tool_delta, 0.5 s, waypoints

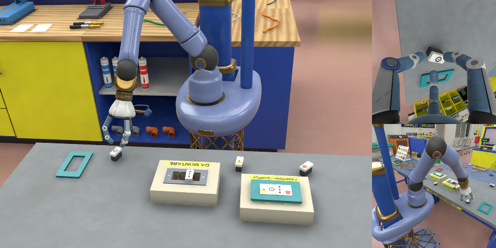R -281 788 1164, -19 91 -37, -41 -41 -81, 40, tips 0 -28 146, 24 14 146, -24 14 146. Base. Camera 847, -3 53 85, 100 6 0

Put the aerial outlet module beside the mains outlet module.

R500502528500500500490t500502499i497498500m503498500
